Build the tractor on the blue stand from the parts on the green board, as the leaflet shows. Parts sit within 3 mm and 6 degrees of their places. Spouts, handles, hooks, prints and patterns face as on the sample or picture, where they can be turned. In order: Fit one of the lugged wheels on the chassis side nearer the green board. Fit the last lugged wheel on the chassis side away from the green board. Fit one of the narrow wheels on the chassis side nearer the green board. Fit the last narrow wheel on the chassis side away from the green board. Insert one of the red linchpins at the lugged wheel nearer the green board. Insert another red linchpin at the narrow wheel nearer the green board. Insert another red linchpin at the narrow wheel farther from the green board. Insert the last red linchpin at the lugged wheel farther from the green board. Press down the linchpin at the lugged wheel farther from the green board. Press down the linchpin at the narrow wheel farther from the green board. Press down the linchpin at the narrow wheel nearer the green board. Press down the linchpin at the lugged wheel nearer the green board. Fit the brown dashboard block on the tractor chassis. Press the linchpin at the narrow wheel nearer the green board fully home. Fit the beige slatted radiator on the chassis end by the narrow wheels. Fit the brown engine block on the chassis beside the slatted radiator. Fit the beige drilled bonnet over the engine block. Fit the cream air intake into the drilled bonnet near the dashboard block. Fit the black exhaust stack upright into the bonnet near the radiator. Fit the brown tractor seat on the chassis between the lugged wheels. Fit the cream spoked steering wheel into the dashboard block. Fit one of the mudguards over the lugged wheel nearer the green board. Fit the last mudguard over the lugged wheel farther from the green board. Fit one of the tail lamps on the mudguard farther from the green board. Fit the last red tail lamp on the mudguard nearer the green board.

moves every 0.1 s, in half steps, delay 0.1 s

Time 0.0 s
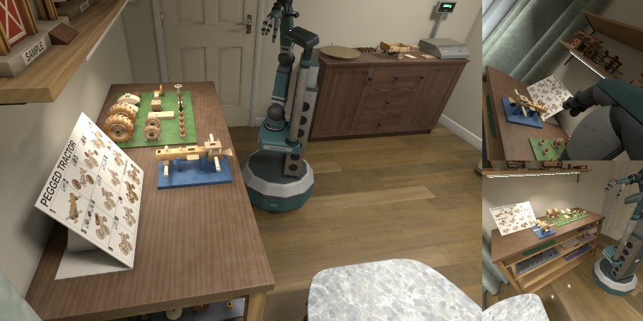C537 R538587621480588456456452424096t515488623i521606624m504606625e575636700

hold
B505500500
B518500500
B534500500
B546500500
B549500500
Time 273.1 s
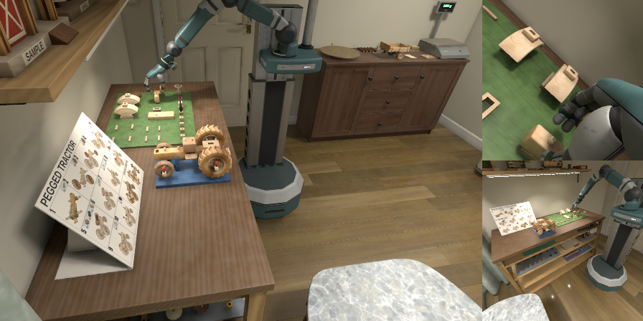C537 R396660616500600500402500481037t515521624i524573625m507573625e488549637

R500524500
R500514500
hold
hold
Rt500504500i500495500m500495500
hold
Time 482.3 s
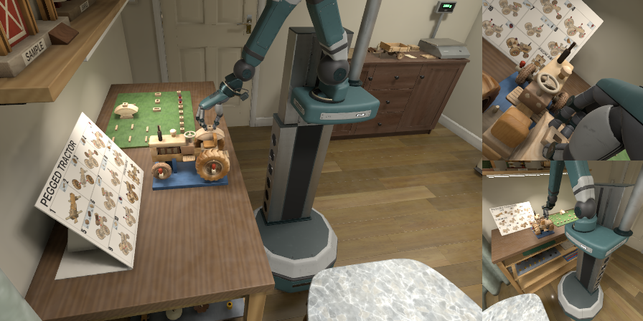C537 R477637489495600494401494484016t516531624i525561626m506562625e554512512

hold
hold
hold
hold
hold
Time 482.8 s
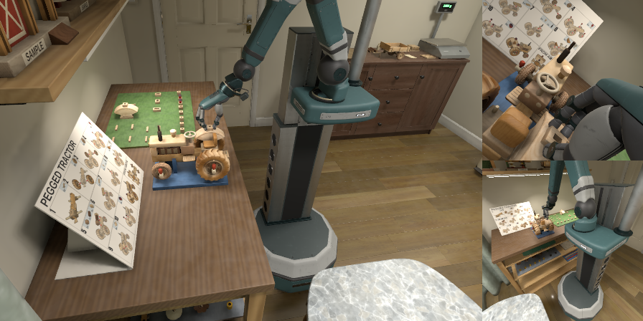C537 R477637489495600494401494484015t516531624i525561626m506562625e554512512

hold
hold
hold
hold
hold
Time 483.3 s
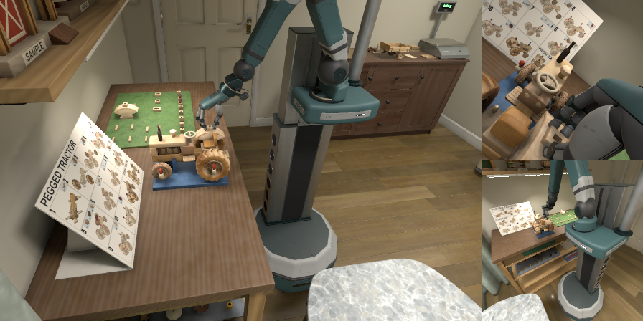C537 R477637489495600494401494484015t516531624i525561626m506562625e554512512

hold
hold
hold
hold
hold
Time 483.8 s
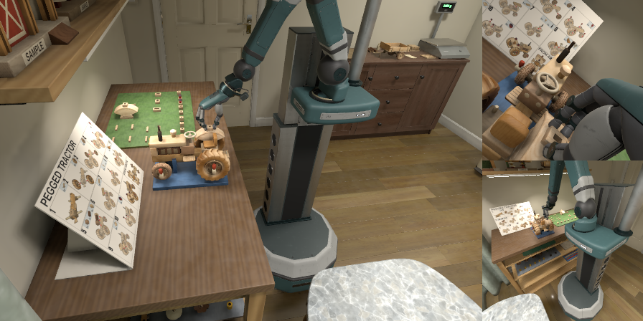C537 R477637489495600494401494484015t516531624i525561626m506562625e554512512

hold
hold
hold
hold
hold
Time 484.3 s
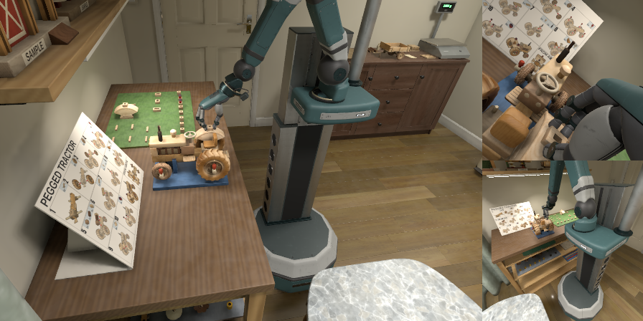C537 R477637489495600494401494484015t516531624i525561626m506562625e554512512

Rt503532486i496482493m500486494
Rt501516495i498491497m500493497
Rt500499500i500501500m499500500
Rt500498500i500502500m499502500
Rt500496500i500504500m499504500
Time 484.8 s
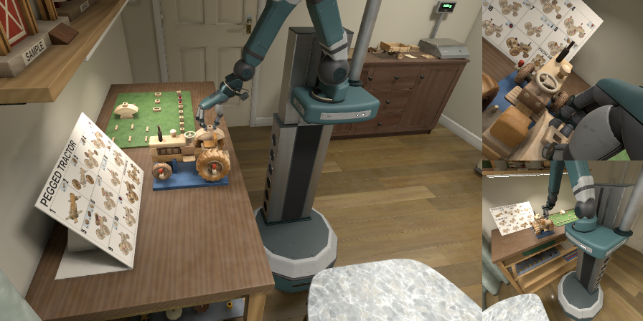C537 R477637489495600494401494484019t516530624i525563626m506563625e554512512

Rt499490500i500510500m500510500
R500500500500500500500t499491500i500510499m500511500
Rt499495500i499506499m501505500
Ri499501500
R500486500
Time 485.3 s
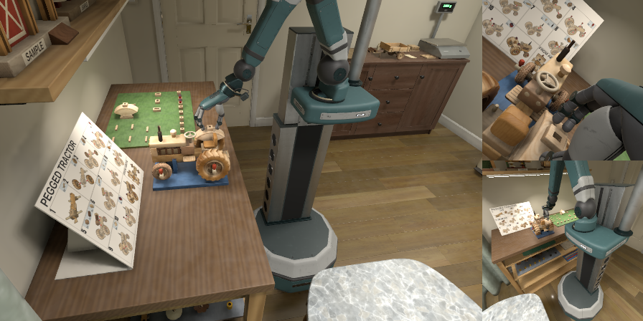C537 R477637489496600494401495484038t515521624i525573625m506574625e554512512

R500462500
R495450479497498501500
R485456447496494500500
R476474417493490501500
R471490397490490502500
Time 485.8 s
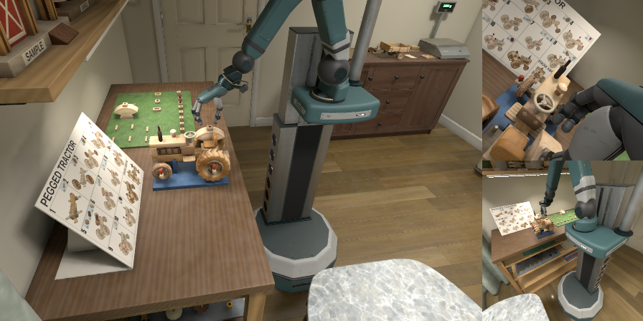C537 R475628482495600491402494481037t515521624i524573626m507573625e559510512

R472498390488492501500
R472498390488492501500
R475500406491494500500
R482500427493496501500
R490500454495498502500
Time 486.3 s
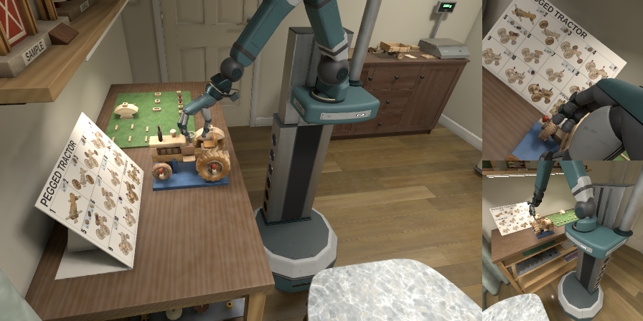C537 R467627457497598483403492475037t515521624i524573626m507573625e552514503

R500500479497498501500
hold
hold
R500500500
B498500500
B492500500
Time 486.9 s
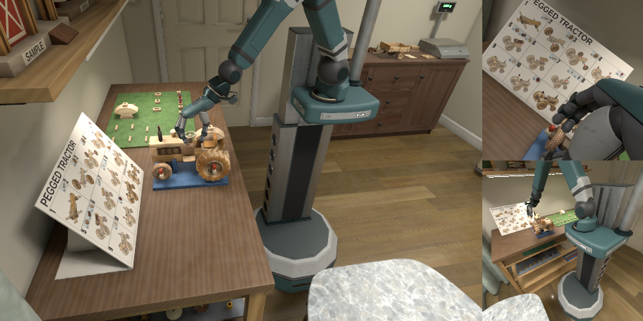C537 R467627452496598481404491474037t515521624i524573626m507573625e551516501

B484500500
B476500500
B468500500
B461500500
B454500500
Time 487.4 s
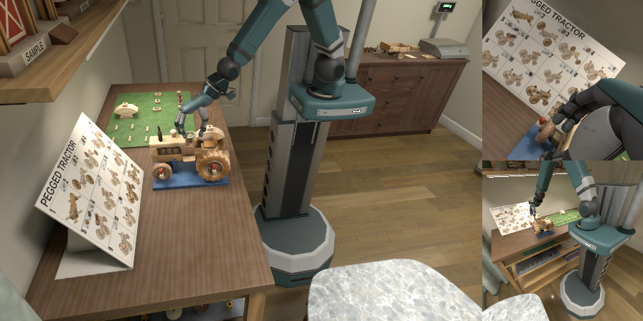C537 R465627462496598481404491474037t515521624i524573626m507573625e549516510

B448500500
B443500500
B438500500
B433500499
B430500499
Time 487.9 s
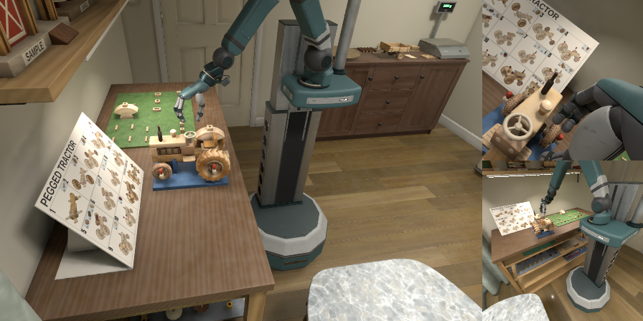C537 R459627489496598481404491474037t515521624i524573626m507573625e543516538

B429500499
B427500500
B427500500
B426500500
B428500500
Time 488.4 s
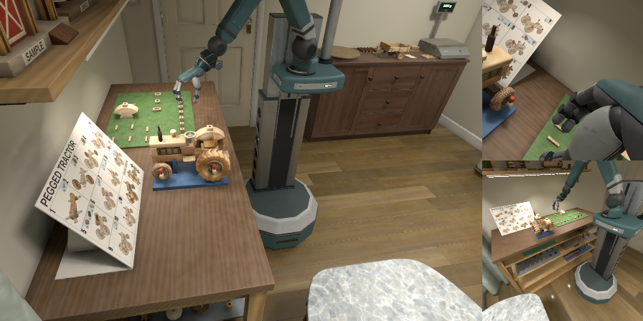C537 R452627526496598481404491474037t515521624i524573626m507573625e536516575

B430500500
B433500500
B437500499
B442500499
B447500500
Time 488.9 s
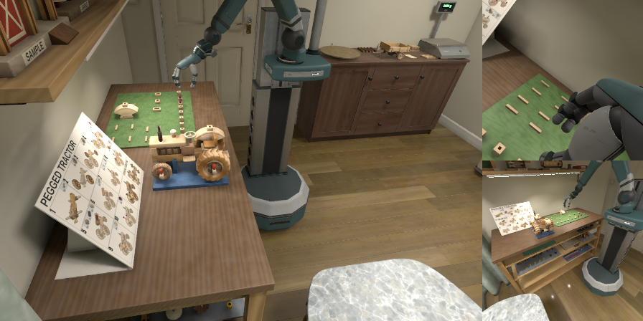C537 R445627562496598481404491474037t515521624i524573626m507573625e529516610

B453500500
B459500500
B467500500
B475500500
B483500500
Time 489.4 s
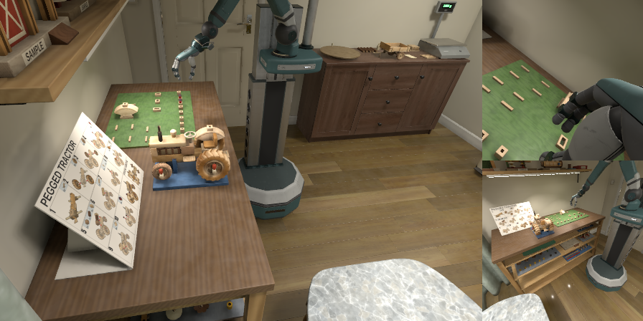C537 R440627586496598481404491475037t515521624i524573626m507573625e524516634

B490500500
B497500496
B500500486
B501500471
R499500502 B500500456
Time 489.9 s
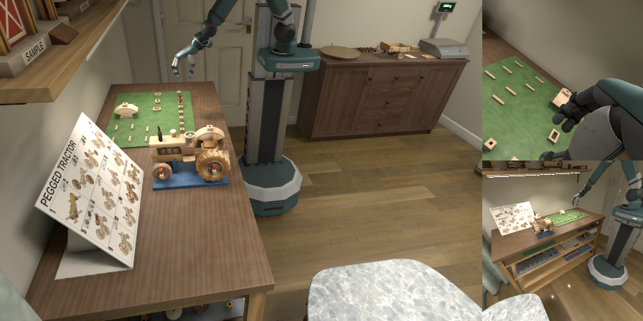C537 R438627592496598481403491476037t515521624i524573626m507573625e523516639

R498500504 B500500444
R499500502 B500500435
B500500429
R499500502 B500500425
B500500425
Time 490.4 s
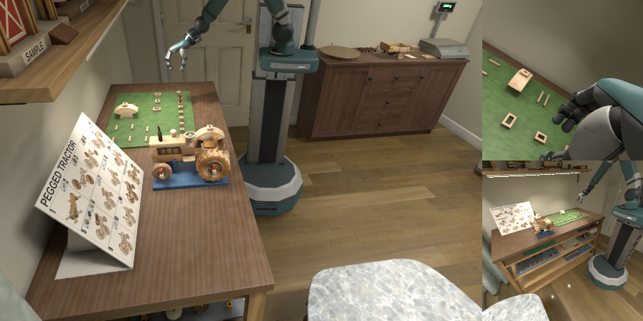C537 R424627618492598483400491496037t515521624i524573626m507573625e517516647

B500500430
B500500437
B500500447
R500500500 B500500459
R501500498 B500500474
